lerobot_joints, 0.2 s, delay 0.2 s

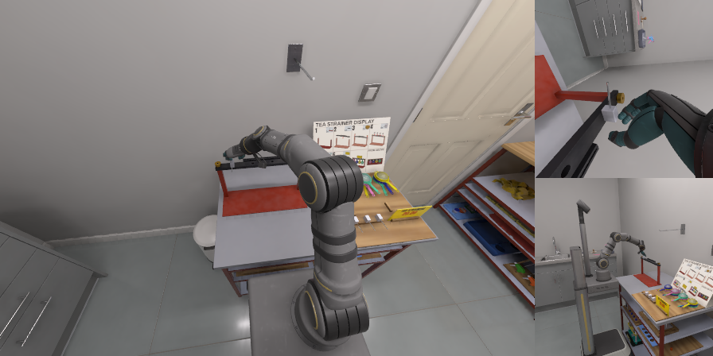R joints -2 27 12 88 -128 -35 53, 595 201 1070, 59 4 -80, -1 100 4, 24, tips 13 21 105, 16 57 105, 4 57 106. Torso joints 582. Base. Head -8 47. Camera 16 147 1554, 68 -9 -73, -14 -99 0
{"j1.pos": -2.2, "j2.pos": 27.3, "j3.pos": 11.7, "j4.pos": 87.6, "j5.pos": -128.0, "j6.pos": -35.3, "j7.pos": 52.7, "grip.pos": 30, "thumb_x.pos": 13.0, "thumb_y.pos": 20.9, "thumb_z.pos": 104.5, "index_x.pos": 15.7, "index_y.pos": 57.3, "index_z.pos": 105.0, "middle_x.pos": 3.8, "middle_y.pos": 57.4, "middle_z.pos": 105.8, "t1.pos": 581.7, "forward.pos": 0.0, "left.pos": 0.0, "turn_left.pos": 0.0, "pan.pos": -8.0, "tilt.pos": 47.1}

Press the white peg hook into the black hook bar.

{"j1.pos": -3.3, "j2.pos": 26.9, "j3.pos": 10.5, "j4.pos": 86.5, "j5.pos": -130.0, "j6.pos": -36.7, "j7.pos": 55.3, "grip.pos": 30, "thumb_x.pos": 12.5, "thumb_y.pos": 20.2, "thumb_z.pos": 104.5, "index_x.pos": 18.6, "index_y.pos": 58.3, "index_z.pos": 105.0, "middle_x.pos": 3.8, "middle_y.pos": 57.3, "middle_z.pos": 105.7, "t1.pos": 581.0, "forward.pos": 0.0, "left.pos": 0.0, "turn_left.pos": 0.0, "pan.pos": -8.0, "tilt.pos": 47.1}
